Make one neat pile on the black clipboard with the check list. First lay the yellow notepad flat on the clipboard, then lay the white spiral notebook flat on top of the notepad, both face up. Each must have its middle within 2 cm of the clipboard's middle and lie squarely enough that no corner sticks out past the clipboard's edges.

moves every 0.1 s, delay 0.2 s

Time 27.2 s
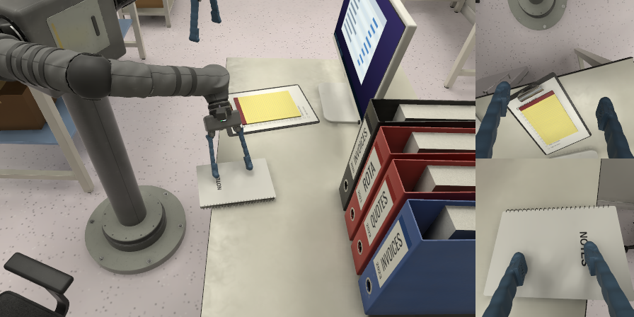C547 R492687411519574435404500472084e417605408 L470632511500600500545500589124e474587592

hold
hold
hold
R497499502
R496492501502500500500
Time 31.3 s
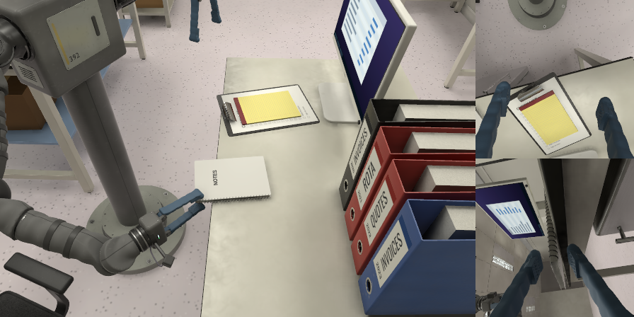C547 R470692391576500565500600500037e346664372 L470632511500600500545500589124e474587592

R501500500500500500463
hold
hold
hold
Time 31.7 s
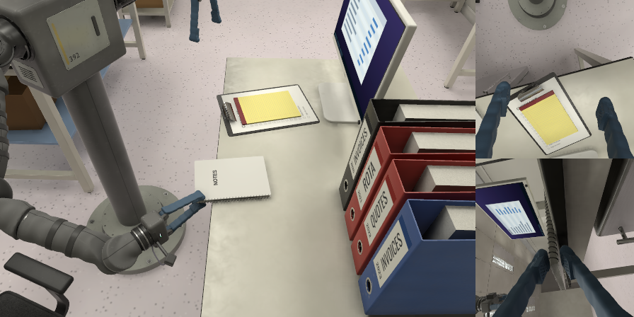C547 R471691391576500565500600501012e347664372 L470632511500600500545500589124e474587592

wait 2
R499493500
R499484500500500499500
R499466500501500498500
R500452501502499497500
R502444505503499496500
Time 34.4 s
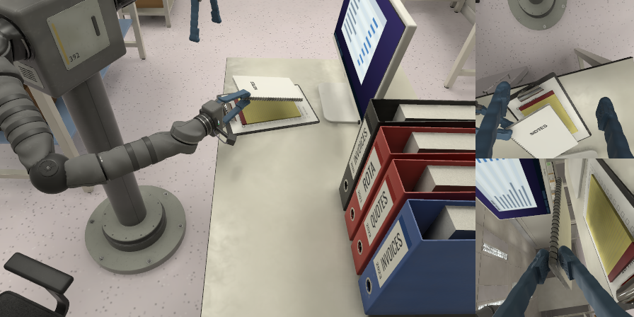C547 R503663470567503574498600498012e385657385 L470632511500600500545500589124e474587592

hold
hold
R500504499501500500500
R500509497
R501517495500500501500
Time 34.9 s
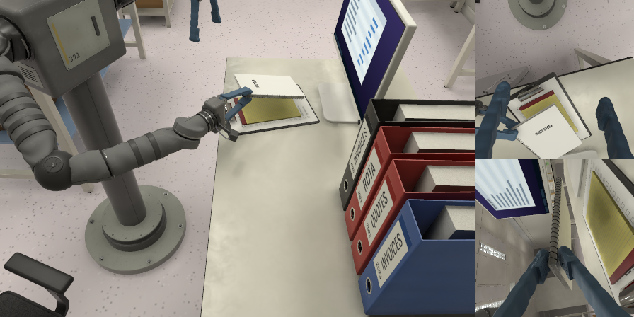C547 R504663472567503574498600497012e387656385 L470632511500600500545500589124e474587592

R501521494498500502504
R501522495495500504500
R500519497492500507516
R500515498489500510500
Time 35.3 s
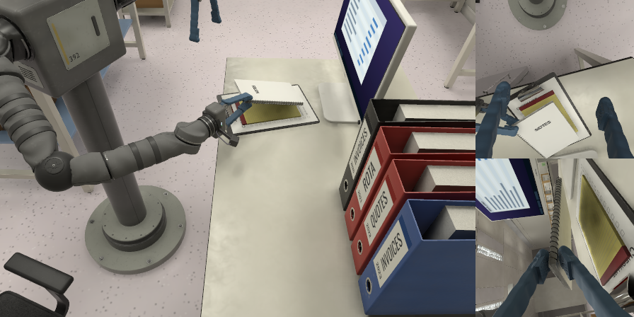C547 R505669471567506574496600495012e386657386 L470632511500600500545500589124e474587592

R500512498486500512520
R499510498485500513500
R499509498484500514522
R499509497484500515500
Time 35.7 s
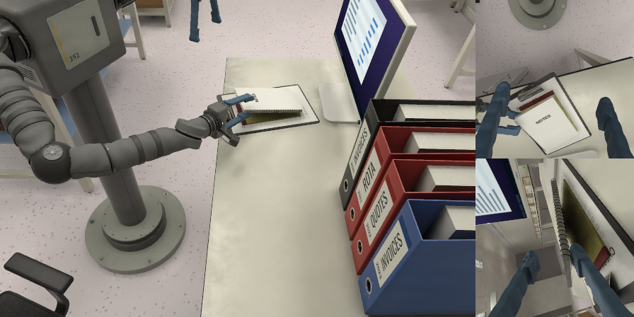C547 R505674471565522572485597483048e390646383 L470632511500600500545500589124e474587592

R500509496483500515505
R499510497482500516500
R500510497481500516500
R500510497481501517500
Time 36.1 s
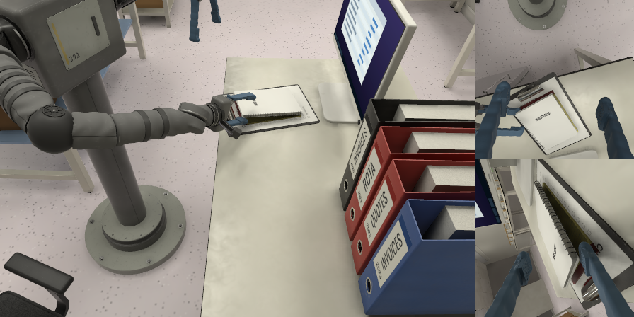C547 R504677470560544567470590467070e399621383 L470632511500600500545500589124e474587592

R500509497480501517500
R500509498480500517500
R500508498480500517500
R500508498480500517500
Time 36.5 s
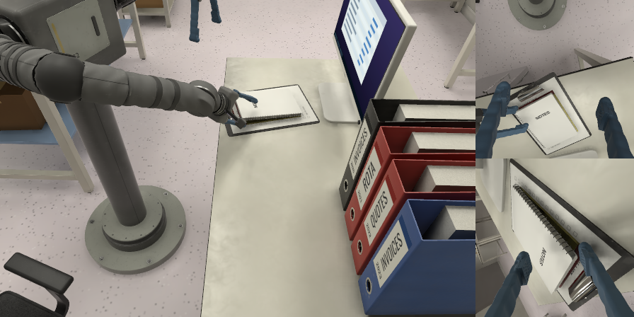C547 R504681470550567555455574451070e408597396 L470632511500600500545500589124e474587592

R499507499480500517500
R499507499480500517500e517488556
R500508500480500517500e517502550
R501508500481501517500e517513546
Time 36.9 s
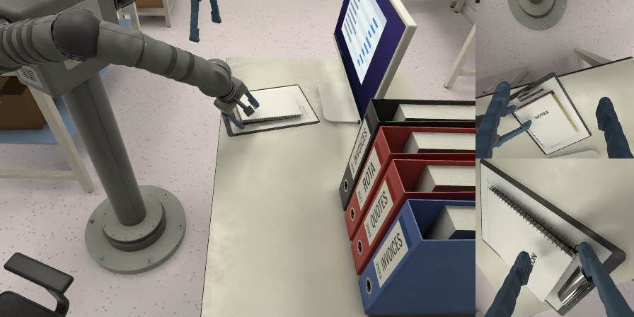C547 R504684469534585539443552437070e415585415 L470632511500600500545500589124e474587592

R500509500481501516504e517522544
R500507500484501514500e514522538
R498505499487500511514e510520530
Re506513517
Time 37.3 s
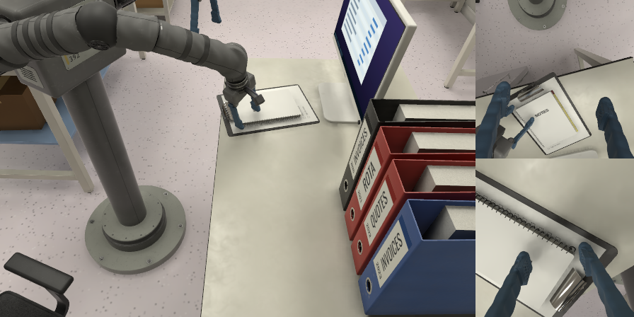C547 R504686469517597520435526428070e421587430 L470632511500600500545500589124e474587592

R498501498496500503500
hold
R499500499
hold
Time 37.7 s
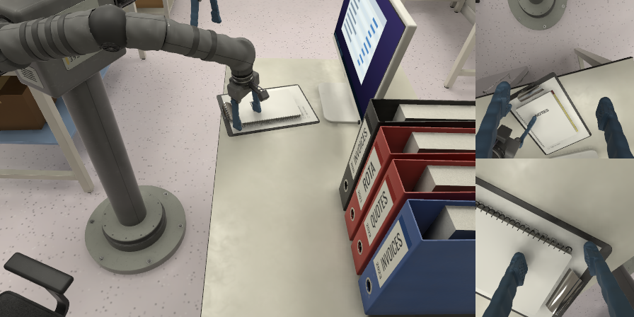C547 R504687469510599511434515427084e423592438 L470632511500600500545500589124e474587592

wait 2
R500492500e499499495
R499483500e498495491
R493470499e494485484
R485460498500500500511e489476477
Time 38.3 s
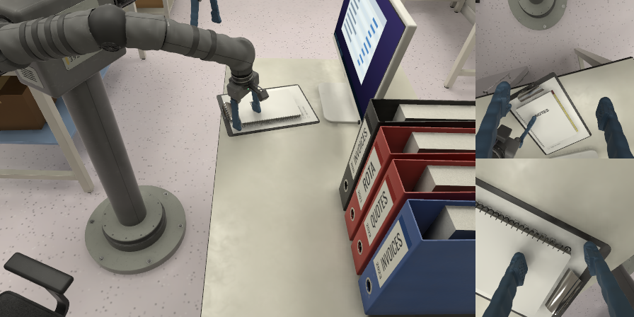C547 R503687469510599511433515427084e423592437 L470632511500600500545500589124e474587592

R474454498e483468467
R464451497500500500522e477461464
R457451496e472455466
R453452496500500501513
